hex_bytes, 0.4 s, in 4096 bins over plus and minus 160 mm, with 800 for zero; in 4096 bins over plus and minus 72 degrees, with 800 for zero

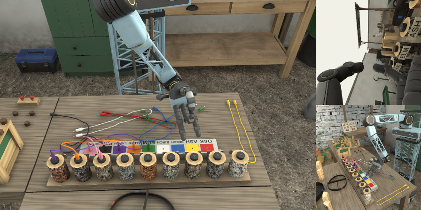R 120 728 725, 26 -15 -95, 3 99 -15, 22, tips 0 -24 158, 30 123 159, 0 22 160, -30 116 165. Camera 1751, -1 69 73, 100 1 0

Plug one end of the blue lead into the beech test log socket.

7FD7F97F88117FB80BDA7800800800800800800800800800800800800
